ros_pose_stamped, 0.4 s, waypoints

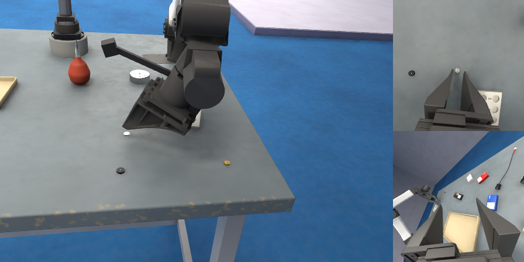R 295 -376 131, 79 56 -25, 30 -70 -65, 75. L 439 124 32, -17 -41 -90, -91 41 -2, 23. Camera 965 73 361, -79 27 -55, 26 96 10
right_pose: {position: {x: 0.2951, y: -0.3756, z: 0.1309}, orientation: {x: -0.789, y: 0.044, z: -0.477, w: 0.384}}
right_gripper: {position: 0.0750}
left_pose: {position: {x: 0.4388, y: 0.1236, z: 0.0318}, orientation: {x: 0.526, y: -0.820, z: 0.129, w: 0.185}}
left_gripper: {position: 0.0230}

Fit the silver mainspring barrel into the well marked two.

left_pose: {position: {x: 0.4379, y: 0.1157, z: 0.0140}, orientation: {x: 0.521, y: -0.823, z: 0.118, w: 0.196}}
